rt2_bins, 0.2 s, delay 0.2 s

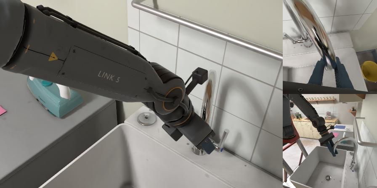R 684 -186 1084, 50 -16 -85, -30 -95 1, 24. Camera 175 -418 1685, 59 50 -64, 64 -77 0

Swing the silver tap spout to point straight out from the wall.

0 122 145 128 128 128 103 219
